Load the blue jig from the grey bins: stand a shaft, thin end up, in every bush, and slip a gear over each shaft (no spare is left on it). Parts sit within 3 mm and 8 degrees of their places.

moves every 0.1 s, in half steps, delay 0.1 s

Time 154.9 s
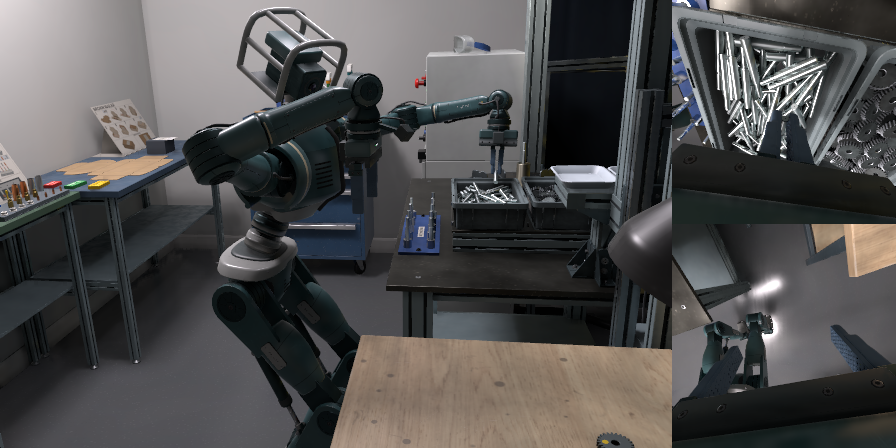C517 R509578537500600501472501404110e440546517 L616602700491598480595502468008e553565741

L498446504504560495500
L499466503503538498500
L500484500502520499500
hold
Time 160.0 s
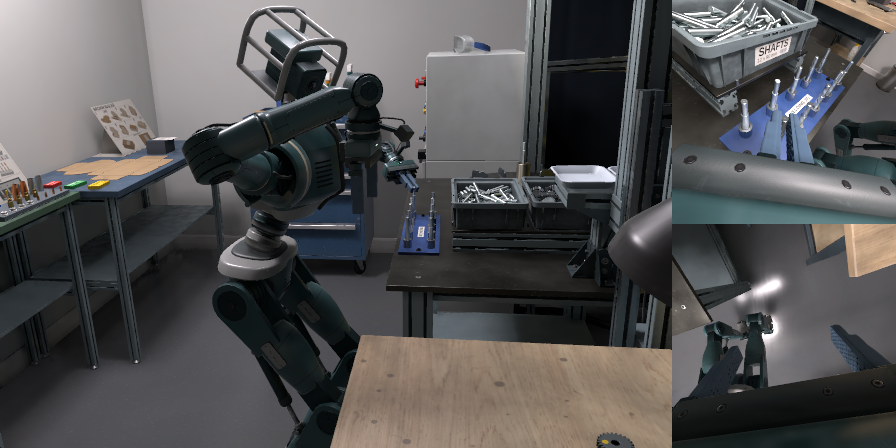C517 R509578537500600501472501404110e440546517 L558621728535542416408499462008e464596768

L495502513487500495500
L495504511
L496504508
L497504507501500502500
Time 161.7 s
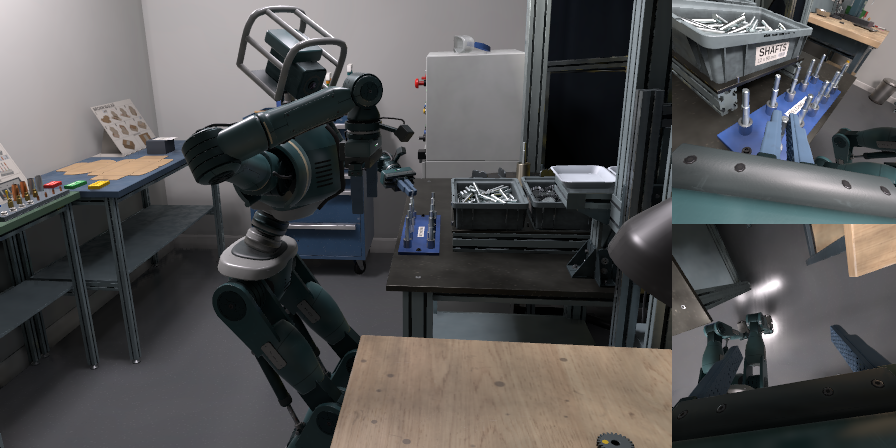C517 R509578536500600501472501404110e440546517 L557625731536532412407500462008e464600766

hold
L500500500500500500500
hold
hold
hold
L500500500500500500500
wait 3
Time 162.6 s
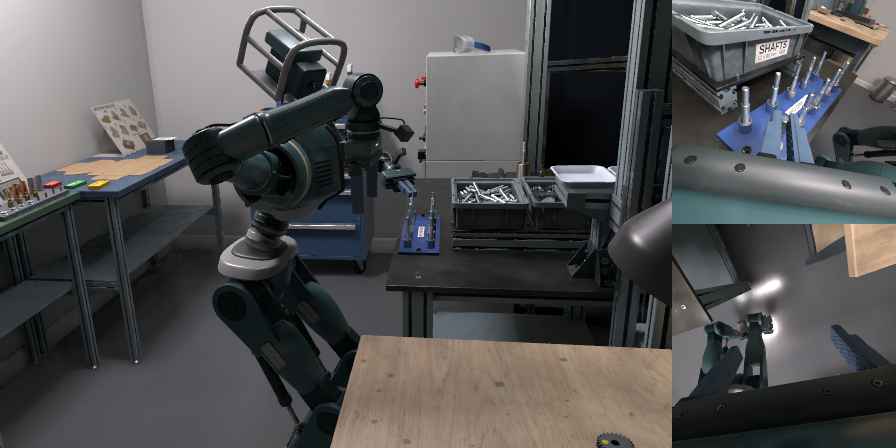C517 R509578536500600501472501404110e440546517 L557626730536533412407500462008e464600766

hold
L500500500500500500524
hold
hold
hold
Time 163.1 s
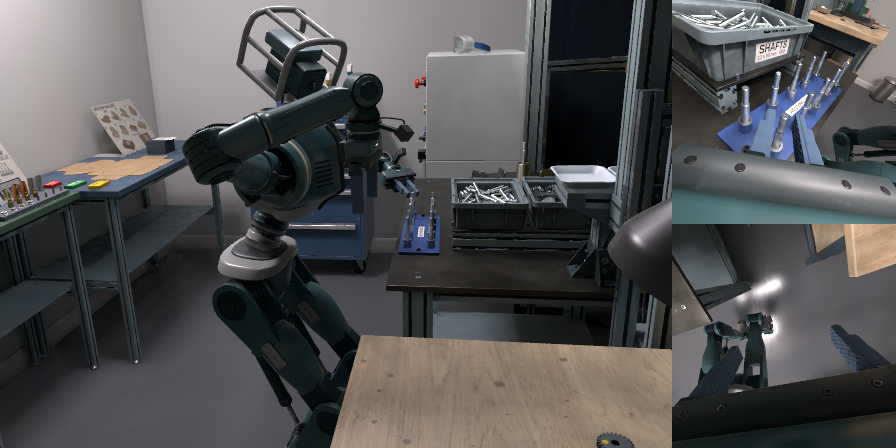C517 R509578537500600501472501404110e440546517 L557626730536533413407500462027e464600766

hold
hold
L502494499
L503482498
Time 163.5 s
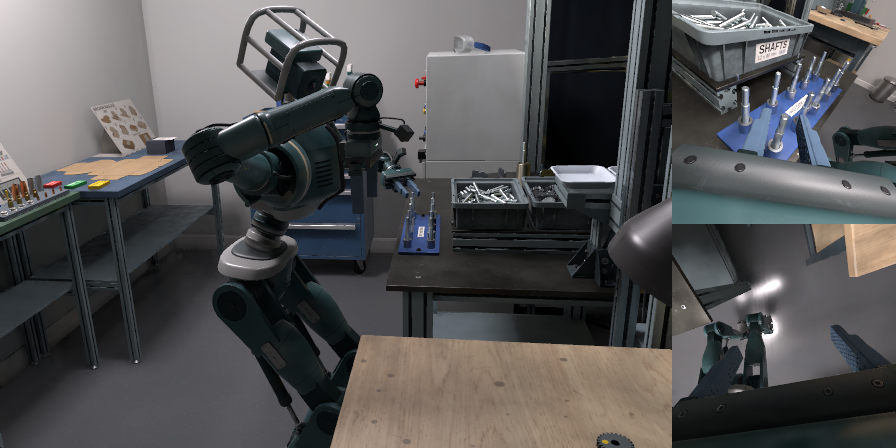C517 R509578537500600501472501404110e440546517 L557626730536533412407500462032e464600766

L509464489503502501500
L519448478510504500500
L528448469525512498500
L530464465544524494500e562454531
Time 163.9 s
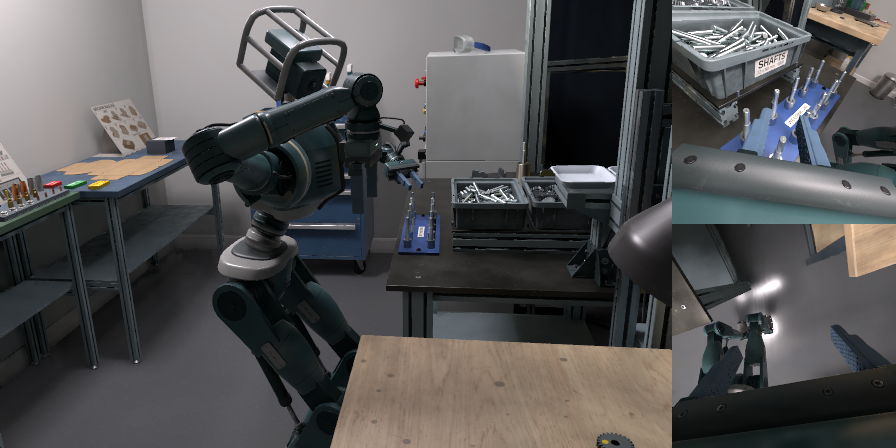C517 R509578537500600501472501404110e440546517 L561616726532540414406503466032e468594770

L531484464559534494500e583450531
L531500464563540494500
L533508466563546496500
L531512467560550500500
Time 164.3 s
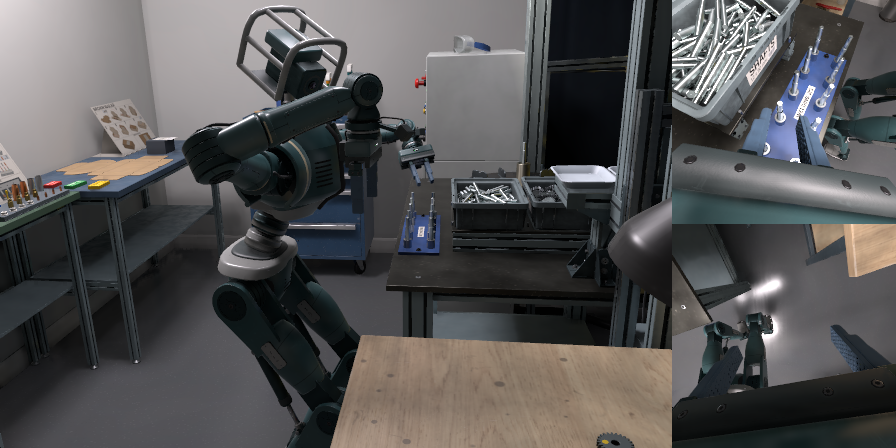C517 R509578537500600501472501404110e440546517 L567614719515570430401515494032e483585774

L530512470558554504500
L529512471555554506500
L526510475545546506500
L519508482531534506500
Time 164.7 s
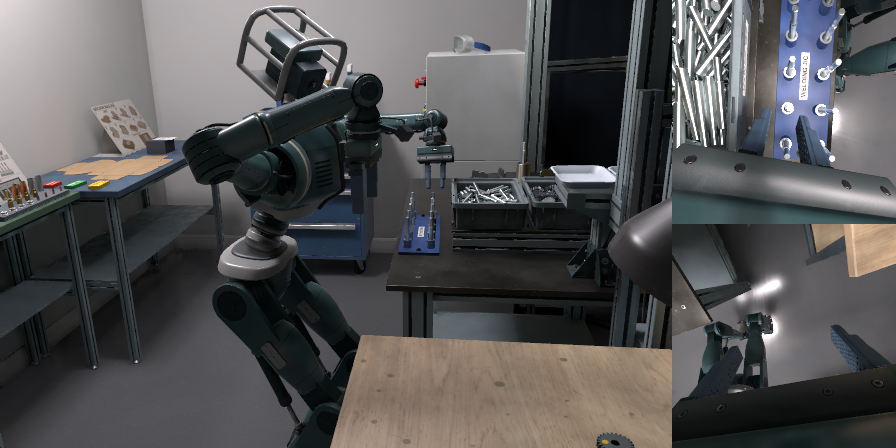C517 R509578537500600501472501404110e440546517 L573617713491593464408506538032e511573772

L510504491518520505500
hold
hold
L498500501500500500500
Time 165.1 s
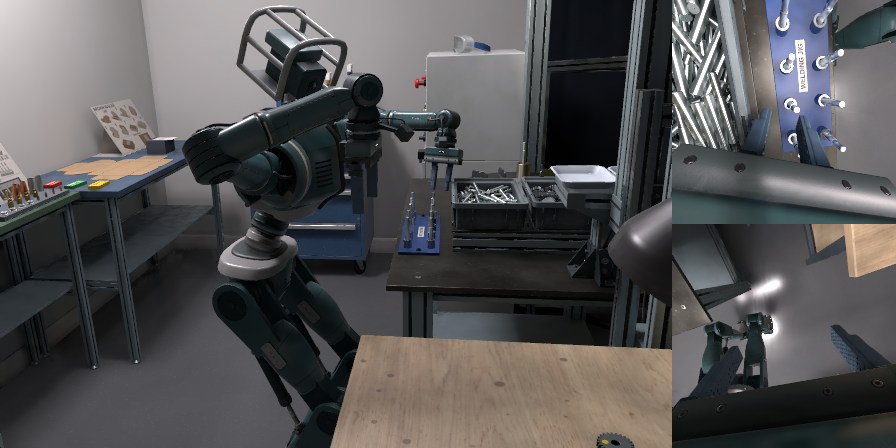C517 R509578536500600501472501404110e440546517 L575618711484596476413498549032e523569768

L500500500
R500496500 L500496500
R500486500e500488500 L500486500e500484500
R500472500e500472500 L500472500e500470500
R500462500e500460500 L502460499e500460500
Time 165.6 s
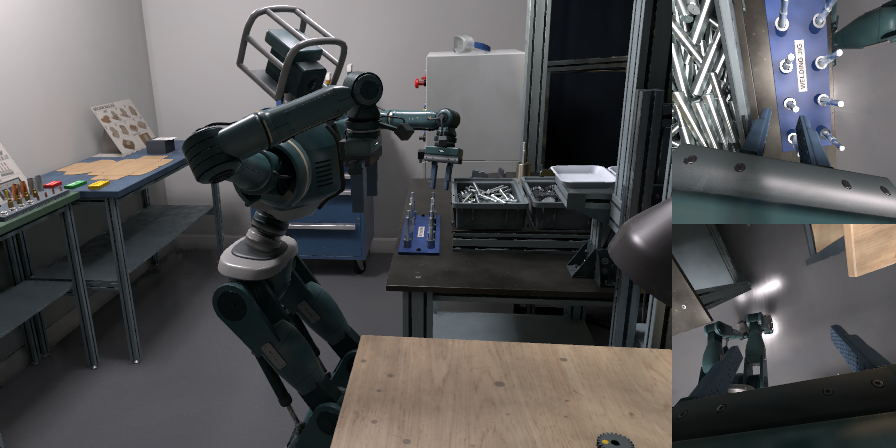C517 R509575537500600501472501404110e440543517 L575616711484596476413498549032e522566768

R500452500e501452502 L500452500e500458500
R500448500e501450502 L500448500e500456500
R500450500e501452502 L498450501e500454500
R500456500e500456500 L500456500e500456500
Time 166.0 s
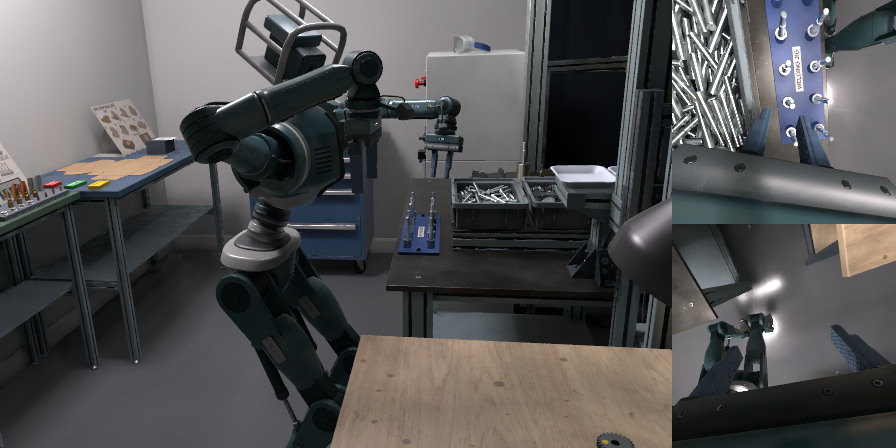C517 R509566536500600501472501404110e440535517 L575606711484596476413498549032e523559768

R500456500e500456500 L500456500e500456500
R500458500e500458500 L500460500e500456500
R500458500e500458500 L500458500e500458500
R500460500e500460500 L500458500e500458500
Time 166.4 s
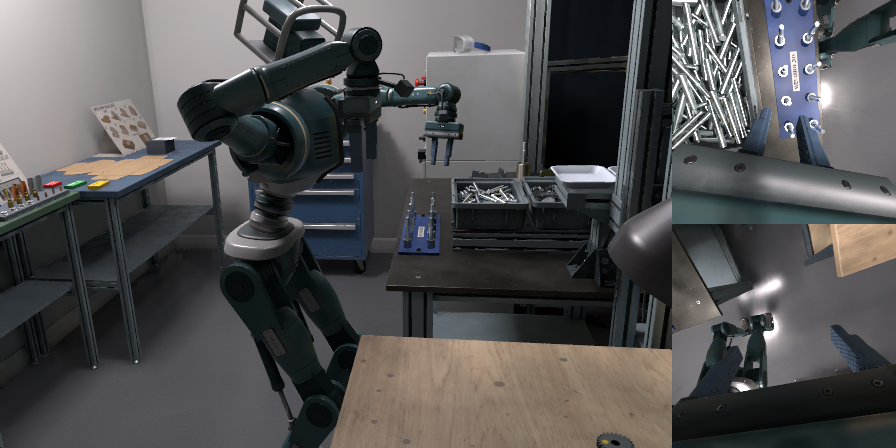C517 R509556536500600501472501404110e440523517 L575596711484596476413498549032e523547768

R500462500e500462500 L500462500e500460500
R500464500e500464500 L500464500e500462500
R500468500e499466498 L500468500e500464500
R500478500e499472496 L500476500e500466500
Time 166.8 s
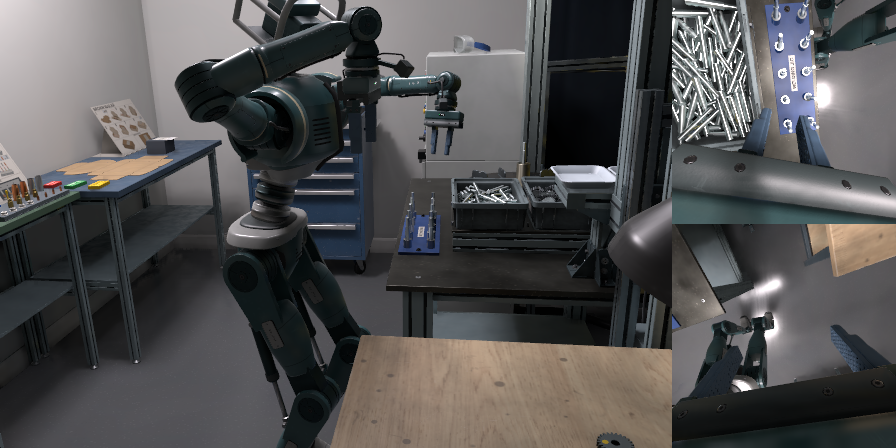C517 R509547536500600501472501404110e440515517 L575588711484596476413498549032e522539768

R500490500
hold
R500500500
hold
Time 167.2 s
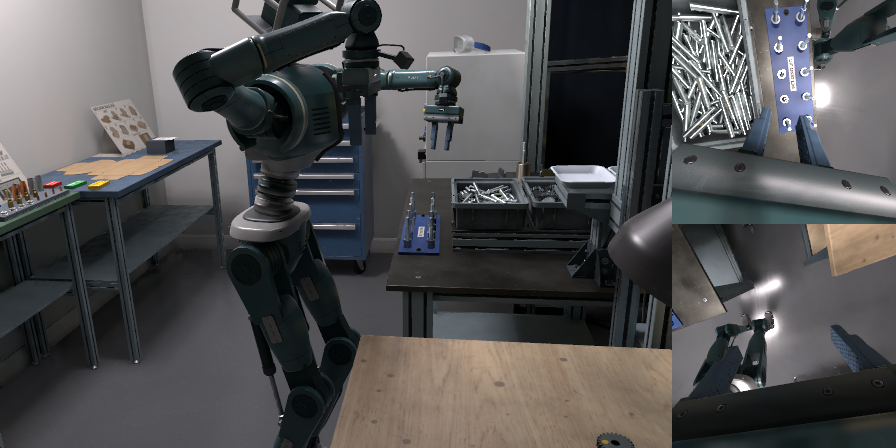C517 R509546536500600501472501404110e440514517 L575586711484596476413498549032e522536768

hold
hold
B498502497
B496504493
B493508487
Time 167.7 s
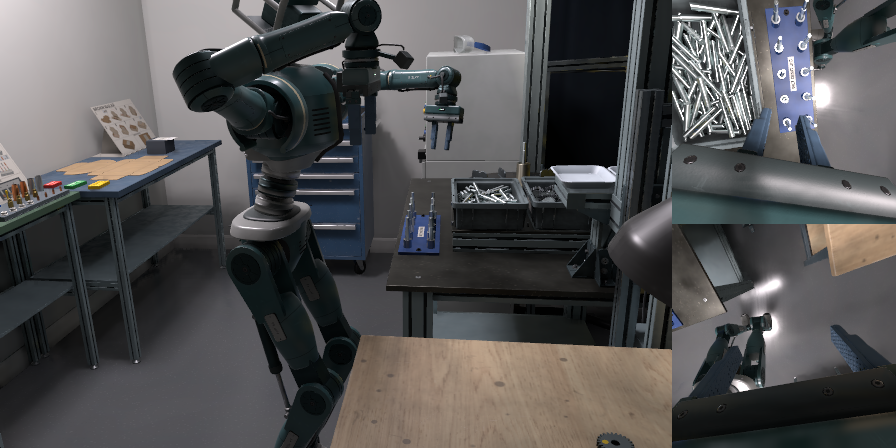C517 R508546537500600501472501404110e440514517 L575586711484596476413498550032e523536768

B490511482
B486514477
B484516473
B481519468
